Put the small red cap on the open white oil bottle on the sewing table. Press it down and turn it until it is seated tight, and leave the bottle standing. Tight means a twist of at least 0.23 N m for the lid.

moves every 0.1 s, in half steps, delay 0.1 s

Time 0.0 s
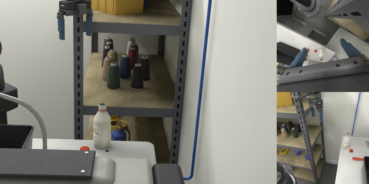C520 R447580607500600500568500573110

hold
R500502496500498500500
R501506490500494500497
R504512481500486500500
R505518471500478500500
R506524461500472500500
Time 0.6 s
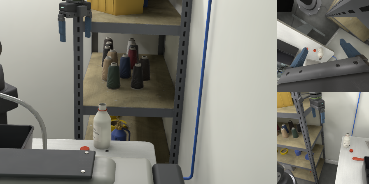C520 R447582604500600500562500578107

R507528455500468500495
R509532451500466500500
R507530451500466500497
R507530449498464500500
R509530449498464500497
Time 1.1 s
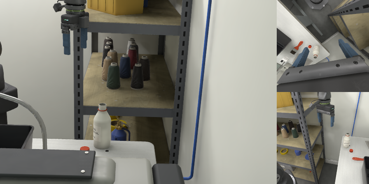C520 R449590592500600501535499594099

R509532449500464500500
R507532451500466500500
R507532451498466500500
R507530451498464500495
R509530449500464500500
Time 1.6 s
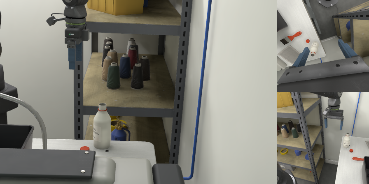C520 R451599578500600500502500600091

R509532451500466500497
R507532451500464500500
R507532453500464498500
R507534455500466498500
R507538455498466500496
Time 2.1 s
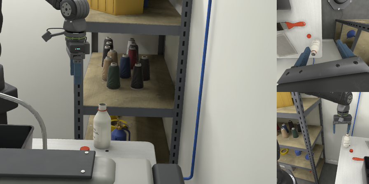C520 R453608564500600501468499595088

R506538459498466500500
R506540459500464500500
R506542461500464500500
R506546463500466500500
R506548465500466500500
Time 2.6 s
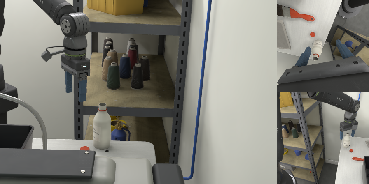C520 R455619553500600500439500579084

R507548467498464500497
R505550469498464498500
R503554474500466498500
R503558475500466500500
R503560475500464500500
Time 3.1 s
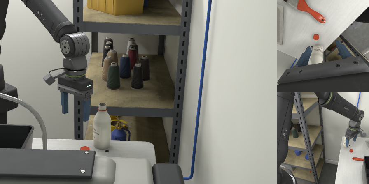C520 R456633545500600500416500554081

R502556480500466500500
R502554482500470500500
R502542486498476500500
R501528492498484500500
R502516496500492500500
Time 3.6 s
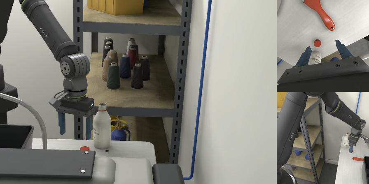C520 R457647540500600500404500529081

hold
hold
R500500502
R502508504
R507516507
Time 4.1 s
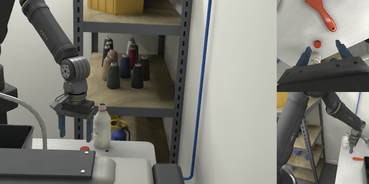C520 R457649539500600500404500527081

R509526509
R509534509
R507538507
R505534506
R502528504
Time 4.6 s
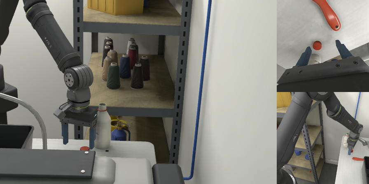C520 R459656541499600500404499527081

R500520502
R500512500
hold
hold
R500498500500498498460
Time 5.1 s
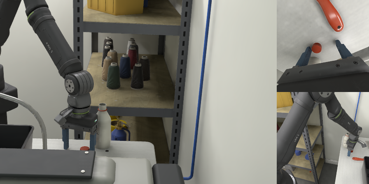C520 R459661542499600500404499527081

R500500500500498498460
R500500500500500500460
hold
hold
R500500500500500500460
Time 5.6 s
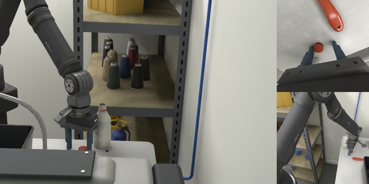C520 R459660542500600500404500527049

R500500500500500500460
hold
hold
hold
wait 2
R500488500
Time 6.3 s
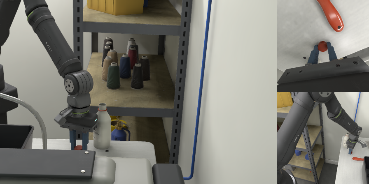C520 R459660542500600500404500527029

R500470500500498500500
R504446502
R509428505500498500500
R515414510500496500500
R520408514
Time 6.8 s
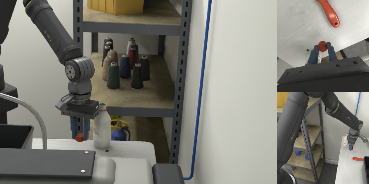C520 R460647543500600500403500525029

R522406516500496500500
R524408516500494502500
R530414519500490502500
R537426524502482500500
R543454528502474500500
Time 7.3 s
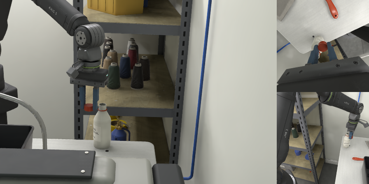C520 R468623547500600500402500518029

R545480529500470500500
R537498524500472500500
R524504516500480498500
R511506507
R504502504500498500500
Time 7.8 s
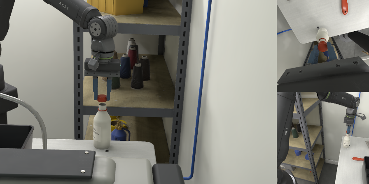C520 R477619553500600500400500496029

hold
hold
R498508500
R498514500
R500516498
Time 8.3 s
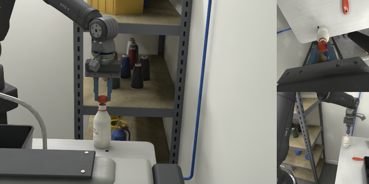C520 R477620554500600500400500495029

R500512498
R500512500
R500512502
R500518500
R500522500
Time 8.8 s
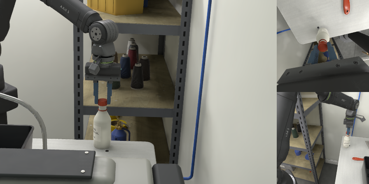C520 R477622553500600500400500495029

R500524500
hold
hold
R500514500
R500504500
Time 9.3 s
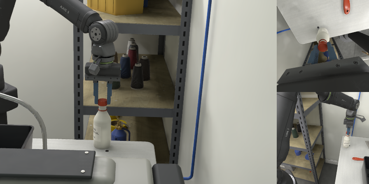C520 R477622553500600501400500495029

R500494502
R500486502
R500488500
hold
R500498500
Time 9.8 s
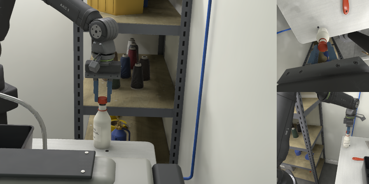C520 R477620553500600500400500495029

hold
hold
hold
R500506500
R500510500
R500510500
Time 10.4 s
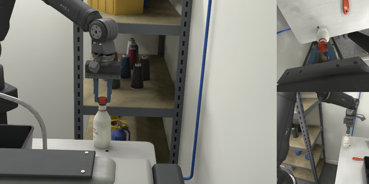C520 R477621553500600500400500495029

R500510500
R500512500
R500512500
R500512500
R500512500
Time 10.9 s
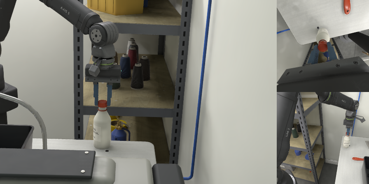C520 R477624553500600500400500495029

R500508500
hold
hold
R498516500500516500500
R498526500500536500500
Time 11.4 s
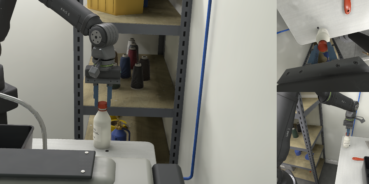C520 R477625553500600500400500497029

R498528500500558502500
R498528500500578502500
R498528500500594502500
R498528500500604502500
R498526500500610502500
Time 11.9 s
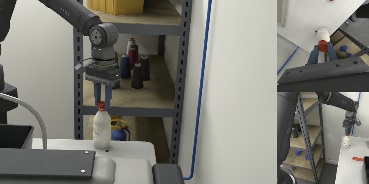C520 R477625553500600500420500560029

R498526500500612502500
R498526500500612500500
R498526500500612500500
R498526500500612502500
R498526500500612502500
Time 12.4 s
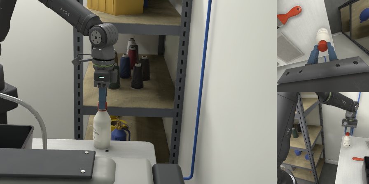C520 R477625553500600500511500599029

R498526502500612500500
R498524502500610500500
R498524502500612502500
R498524502500612502500
R498524502500612500500
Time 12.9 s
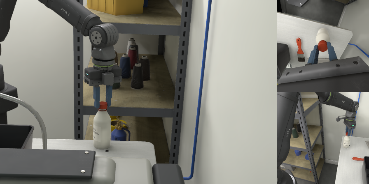C520 R477625553500600500591500541029

R498524502500612500500
R498524502500610502500
R498524502500610502500
R498524502500610500500
R498522502500610500500
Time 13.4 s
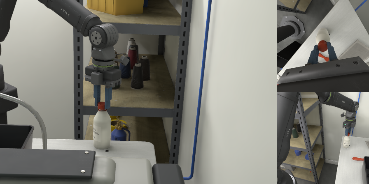C520 R477625553500600500581500442029

R498522502500602502500
R498524502500590502500
R498528502500568502500
R498534502500548502500
R498538502500538502500
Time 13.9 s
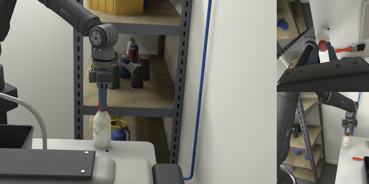C520 R477625553500600500516500401029

R498542502500532502500
R498542502500528502500
R496542502500524502500
R496542500502522502500
R496542500502516502500
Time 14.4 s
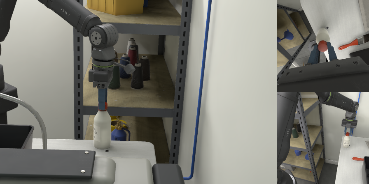C520 R477625554500600500491500400029

R496542502500510502500
R494542503
hold
hold
R496524502
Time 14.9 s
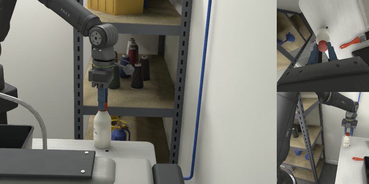C520 R477625553500600500485500401029

R498508500500502502500
R498504500
R498504500500500500514
hold
hold
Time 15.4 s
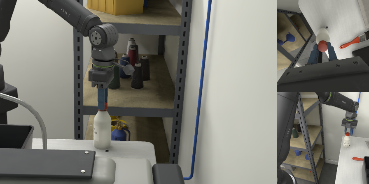C520 R477625553500600500485500401029

hold
hold
hold
R500498500500500500512
R500486500
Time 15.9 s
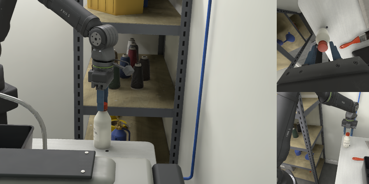C520 R477626553500600500485500401053

R500472500
R498452502
R491436507
R476434517
R462446524
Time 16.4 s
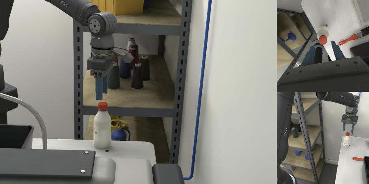C520 R475614555500600500485500401055

R464464522
R476478517
R489492507
R496498502
hold
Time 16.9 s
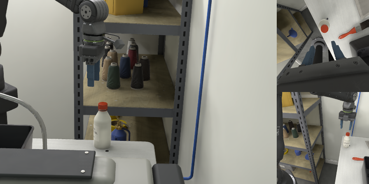C520 R469607559500600500485500401055

hold
R500500500
hold
hold
hold
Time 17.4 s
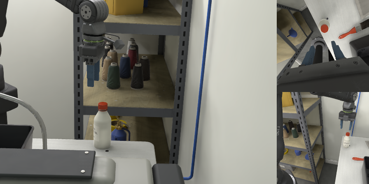C520 R468607559500600500485500401055

hold
hold
hold
hold
hold
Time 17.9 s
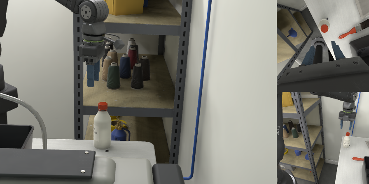C520 R468607559500600500485500401055

done
